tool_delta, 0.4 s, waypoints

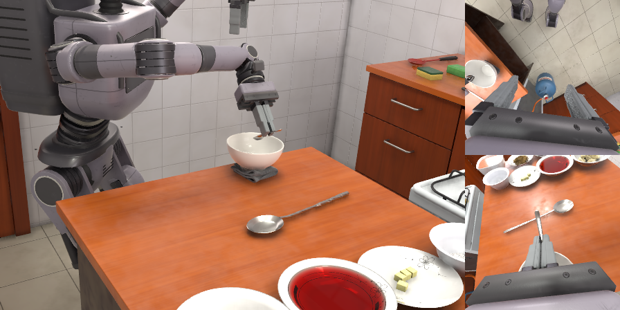R 112 500 1299, 31 67 -68, -91 0 -42, 5. L 34 328 1680, 0 100 0, 22 0 97, 94. Camera 650, 2 40 92, 100 -5 0

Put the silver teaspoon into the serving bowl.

R491493492501501501495 L500500500
